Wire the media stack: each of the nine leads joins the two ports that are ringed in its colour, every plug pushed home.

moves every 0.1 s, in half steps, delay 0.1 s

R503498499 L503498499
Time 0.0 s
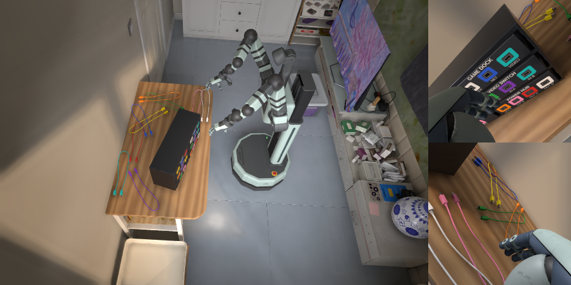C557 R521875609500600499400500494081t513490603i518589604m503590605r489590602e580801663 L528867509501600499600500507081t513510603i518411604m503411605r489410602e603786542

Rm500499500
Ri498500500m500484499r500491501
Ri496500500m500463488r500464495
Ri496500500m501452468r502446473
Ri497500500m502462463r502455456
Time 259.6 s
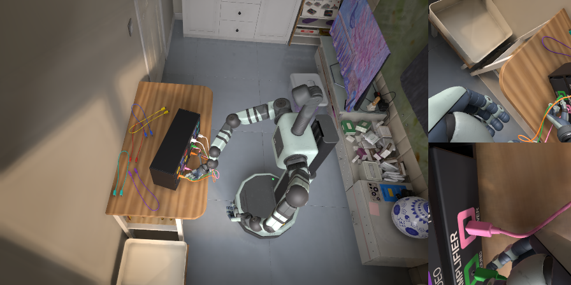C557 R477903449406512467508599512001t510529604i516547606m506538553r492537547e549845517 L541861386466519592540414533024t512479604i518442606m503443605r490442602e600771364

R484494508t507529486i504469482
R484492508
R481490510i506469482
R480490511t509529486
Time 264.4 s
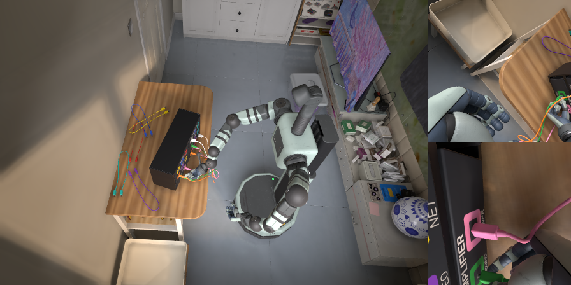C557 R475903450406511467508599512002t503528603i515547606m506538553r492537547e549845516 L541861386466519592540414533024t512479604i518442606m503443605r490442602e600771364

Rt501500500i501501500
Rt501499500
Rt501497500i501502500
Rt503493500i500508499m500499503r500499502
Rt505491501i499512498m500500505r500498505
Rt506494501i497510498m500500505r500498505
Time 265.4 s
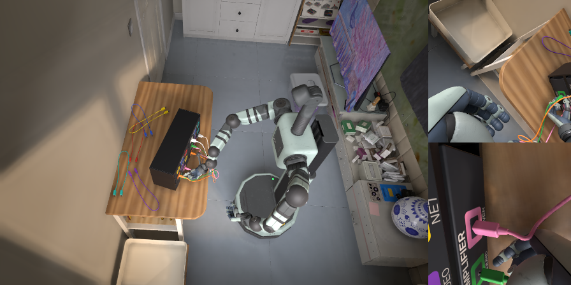C557 R475903450406511467507599512016t511520604i513559605m506537560r492534554e549845516 L541861386466519592540414533024t512479604i518442606m503443605r490442602e600771364

Ri500499500
hold
R502498501502500501500
R502498501510500497500
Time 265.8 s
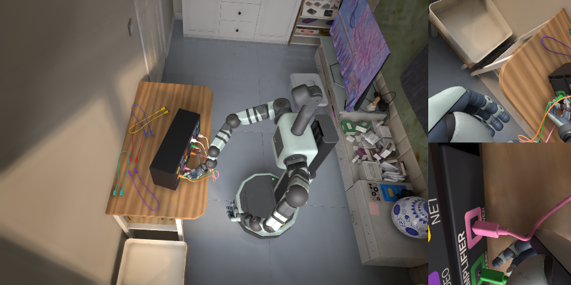C557 R475903450406511467507599512015t512520604i513558606m506537562r492533557e549845516 L541861386466519592540414533024t512479604i518442606m503443605r490442602e600771364

R502498501517500494500r500501500
R500496500527500492500r500501499
R499496497537502489500
R501496496537502489500
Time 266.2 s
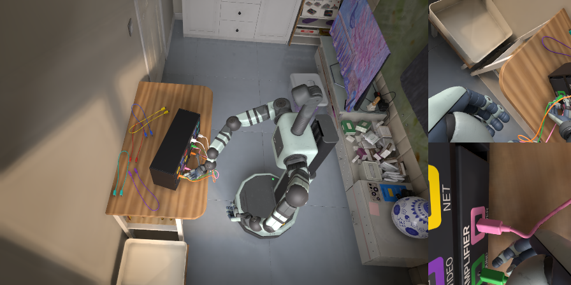C557 R475903450407521469512595528015t512520604i513558606m506537562r492534556e549844510 L541861386466519592540414533024t512479604i518442606m503443605r490442602e600771364

R506496496530500490500
R512498496517500494500
R519498497508500497500
R520498497r500500499
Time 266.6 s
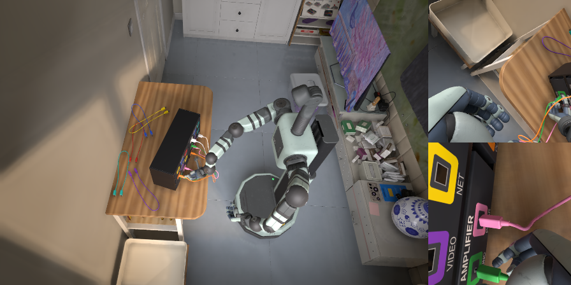C557 R476903448409532475518587545015t512520604i513558606m506537562r492534556e552841496 L541861386466519592540414533024t512479604i518442606m503443605r490442602e600770364

R520498497
R519498497
R513498499r500499500
hold
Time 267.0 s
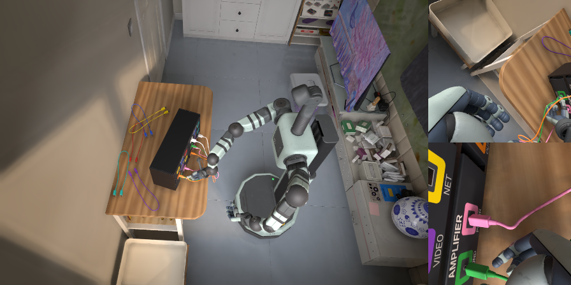C557 R480903447409532475518587546015t512520604i513558606m506537562r492534555e552841496 L541861386466519592540414533024t512479604i518442606m503443605r490442602e600770364

R504498501
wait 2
R503498503504496500500t501502501i500496500
R501498503508492501500t500504501i500494500
R501498503506494500500i500494500
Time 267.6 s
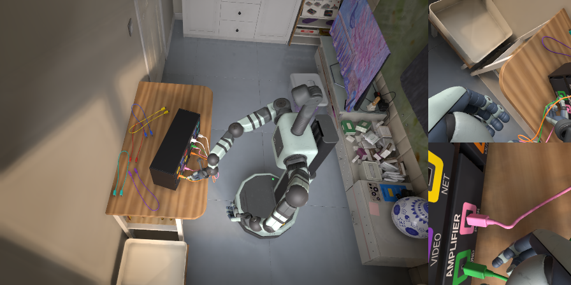C557 R480903447409533474518586547014t512521604i513558606m506537562r492533555e552841496 L541861386466519592540414533024t512479604i518442606m503443605r490442602e600770364

R501498503504496500500t500505500i500494500
Rt500506500i501494500
Rt500506500i501494500
Rt500506500i501493500
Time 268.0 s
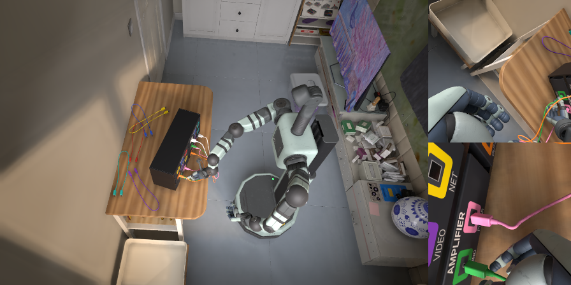C557 R480903447410534472516584551005t512526605i513550606m506537562r492533555e552841496 L541861386466519592540414533024t512479604i518442606m503443605r490442602e600770364

Rt500506500i500498500
Rt500506499i500499499
Ri501492498
Rt501511496i502486495m500500498r500501499
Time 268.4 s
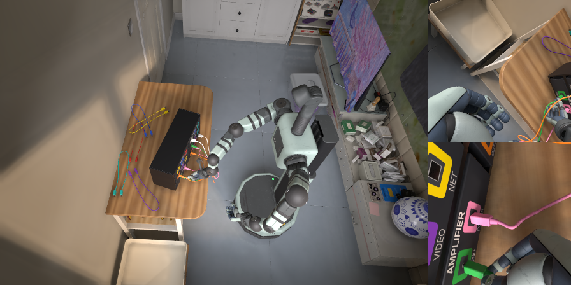C557 R480903447410534472516584551000t512531605i513547606m506537562r492533555e552841496 L541861386466519592540414533024t512479604i518442606m503443605r490442602e600770364

Rt502515494i503482493m500500497r500500497
Rt501511497i502488496
Rt501509498i502490497m500500497r500500498
Rt501510497i501489496m500500497r500500498
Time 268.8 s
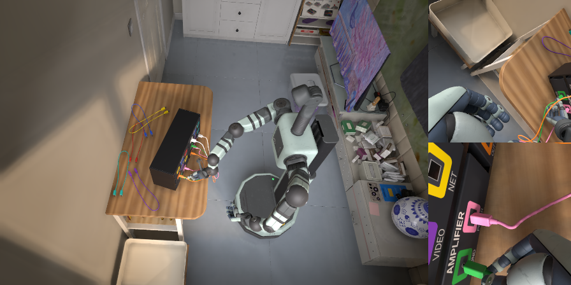C557 R480903447410534472516584551000t513532605i514545606m506537560r492534553e552841496 L541861386466519592540414533024t512479604i518442606m503443605r490442602e600770364

R500498504t501510497r500500498
R497494507499498497500m500500497r500500498
R496490511r500501498
R493490512499498497500t501512496i502487495m500500498r500501498
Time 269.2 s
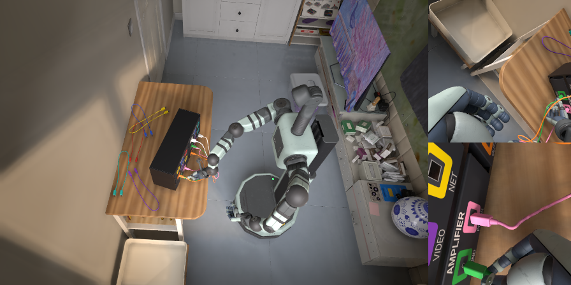C557 R480903447411535471516584551000t512531605i514545606m506537557r492534551e551841496 L541861386466519592540414533024t512479604i518442606m503443605r490442602e600770364

R489494511t502513496i503486495m500500498
R485494511t502515495i503484494r500501498
R482494512t502516494i503483493m500501498
R478496513t502517494i502481492
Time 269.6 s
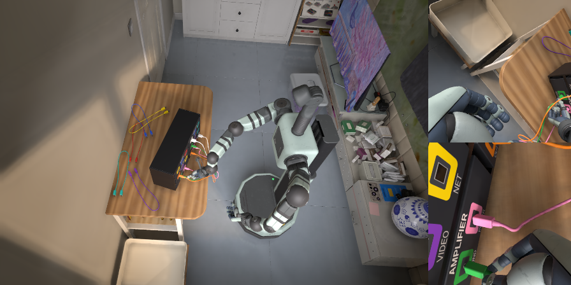C557 R480903448412536470517584551000t512532605i515546606m506537554r492535549e551840497 L542861386466519592540414533024t512479604i518442606m503443605r490442602e600770364

R478496513r500501499
R483496510
hold
R486492514
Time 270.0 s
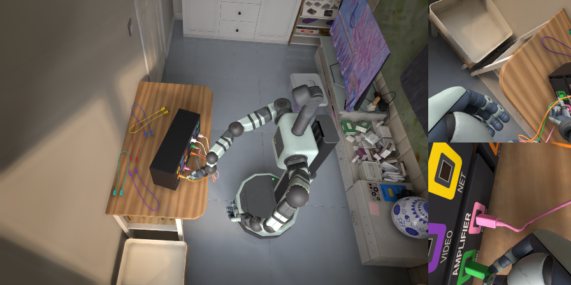C557 R479903448412537470518584551000t511533605i513546606m506538553r492536547e551840497 L541861386466519592540414533024t512479604i518442606m503443605r490442602e600771364

R485490516
R485488516
R485486516
hold
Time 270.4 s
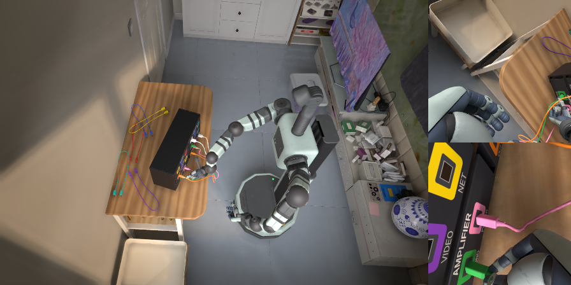C557 R479903448412537469518584551000t510533605i513546606m506538553r492536547e551840497 L541861386466519592540414533024t512479604i518442606m503443605r490442602e600771364

hold
R486492514
R484494513
hold
